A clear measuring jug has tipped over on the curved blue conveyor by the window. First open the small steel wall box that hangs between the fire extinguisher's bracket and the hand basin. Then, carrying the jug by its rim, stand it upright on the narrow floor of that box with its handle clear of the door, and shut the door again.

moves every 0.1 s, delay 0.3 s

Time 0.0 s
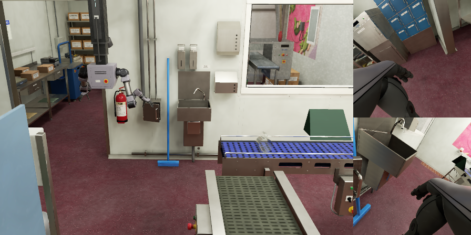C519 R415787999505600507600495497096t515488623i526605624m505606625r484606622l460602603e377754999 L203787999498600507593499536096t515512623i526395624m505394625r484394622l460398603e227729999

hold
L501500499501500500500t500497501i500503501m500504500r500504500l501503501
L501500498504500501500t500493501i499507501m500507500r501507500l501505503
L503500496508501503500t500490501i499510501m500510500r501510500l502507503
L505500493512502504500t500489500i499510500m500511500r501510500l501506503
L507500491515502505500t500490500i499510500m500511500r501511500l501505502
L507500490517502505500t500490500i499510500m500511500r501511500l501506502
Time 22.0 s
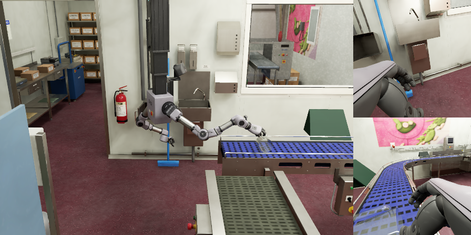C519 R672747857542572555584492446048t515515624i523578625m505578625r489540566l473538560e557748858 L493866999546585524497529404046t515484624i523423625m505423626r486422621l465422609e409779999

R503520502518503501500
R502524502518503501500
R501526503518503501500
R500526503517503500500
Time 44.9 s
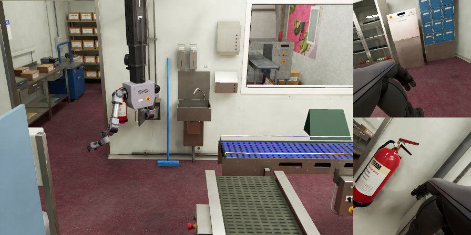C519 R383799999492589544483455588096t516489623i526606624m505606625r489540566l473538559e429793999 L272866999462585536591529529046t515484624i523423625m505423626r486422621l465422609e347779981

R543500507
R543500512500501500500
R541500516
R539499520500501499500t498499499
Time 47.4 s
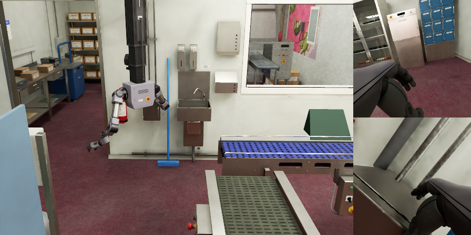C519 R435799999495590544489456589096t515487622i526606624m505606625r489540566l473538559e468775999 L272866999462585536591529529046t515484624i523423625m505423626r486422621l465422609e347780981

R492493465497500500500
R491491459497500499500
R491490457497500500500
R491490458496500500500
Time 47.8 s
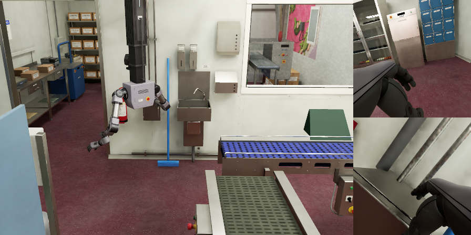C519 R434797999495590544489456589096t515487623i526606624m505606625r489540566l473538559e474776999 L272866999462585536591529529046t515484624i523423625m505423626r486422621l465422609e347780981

R491491462
R493494472497500500500
R496496481
R498498491
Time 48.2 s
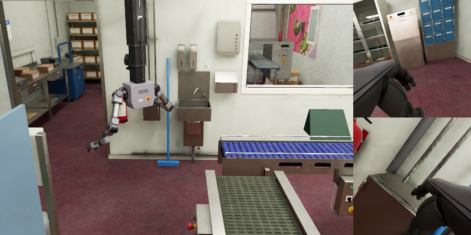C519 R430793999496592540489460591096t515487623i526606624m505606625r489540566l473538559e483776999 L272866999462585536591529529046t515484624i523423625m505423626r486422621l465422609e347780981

hold
hold
hold
hold
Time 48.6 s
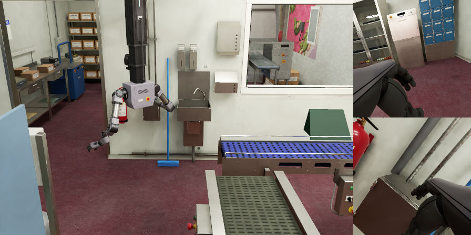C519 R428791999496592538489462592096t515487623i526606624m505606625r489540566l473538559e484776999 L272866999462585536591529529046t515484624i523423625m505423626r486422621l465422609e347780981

hold
hold
hold
hold
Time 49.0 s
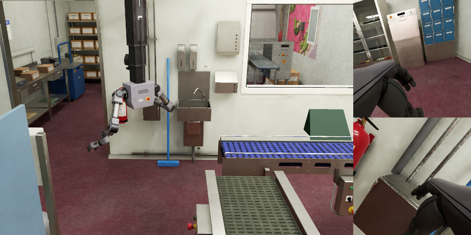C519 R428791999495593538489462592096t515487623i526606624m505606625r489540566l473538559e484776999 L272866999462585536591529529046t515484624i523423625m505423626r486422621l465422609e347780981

hold
hold
hold
hold
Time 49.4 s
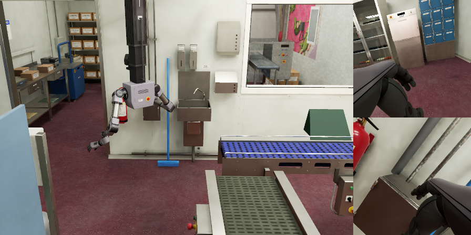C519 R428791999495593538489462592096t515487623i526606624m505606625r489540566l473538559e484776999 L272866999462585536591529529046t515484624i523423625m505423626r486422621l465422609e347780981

done
